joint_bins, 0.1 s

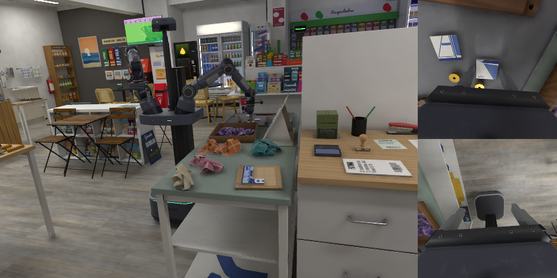R joints -46 35 -18 83 -7 74 33, 445 5 306, 0 0 -100, 0 -100 0, 110. L joints 99 42 -27 86 41 44 -49, -151 624 23, 1 0 -100, 100 10 1, 57. Torso joints 558. Base. Camera 2123 1046 576, -90 -32 -28, -31 95 -8

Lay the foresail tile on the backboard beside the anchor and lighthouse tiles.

128 128 128 128 128 128 128 255 128 129 128 128 128 127 128 132 128 128 128 128
